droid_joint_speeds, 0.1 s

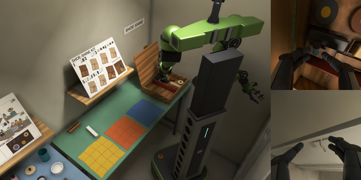R joints 99 -26 126 -28 -77 83, -139 -489 1092, -94 -16 -29, -32 27 91, 66, tips 0 -42 145, 12 41 147, -12 41 146. L joints -27 35 42 20 -87 63, 592 -38 918, 23 19 -95, -74 -60 -30, 29, tips 0 24 145, 12 -22 146, -12 -22 146. Torso joints 808. Base. Camera -888 858 2240, 70 -29 -66, -38 -92 0

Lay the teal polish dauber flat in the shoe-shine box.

[0.00, 0.00, 0.00, 0.00, 0.00, 0.00, 0.48, 0.000, 0.000, 0.000, 0.000, 0.000, 0.000, 0.000, 0.000, 0.000, 0.02, 0.23, -0.60, 0.01, 0.34, -0.15, 0.77, 0.000, 0.000, 0.000, 0.000, 0.000, 0.000, 0.000, 0.000, 0.000, 0.000, 0.000, 0.000, 0.00]
